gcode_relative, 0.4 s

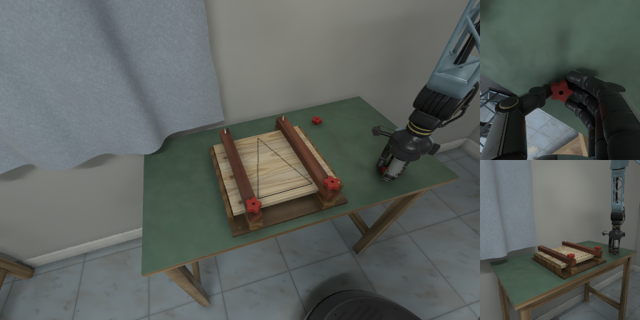R 446 -305 796, 0 0 -100, 33 -95 0, 34, tips 0 -26 174, 30 21 176, 0 31 179, -30 21 176. Base. Camera 330 337 1385, 58 -34 -74, -56 -83 -5

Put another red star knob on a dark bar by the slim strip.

G91 G1 X0.2 Y0.0 Z7.5 A0.0 B0.0 C0.0 S19.6
M100 (thumb) 0.0 -8.5 2.4
M100 (index) 0.0 3.7 0.7
M100 (middle) 0.0 6.3 1.2
M100 (ring) 0.0 5.1 0.8
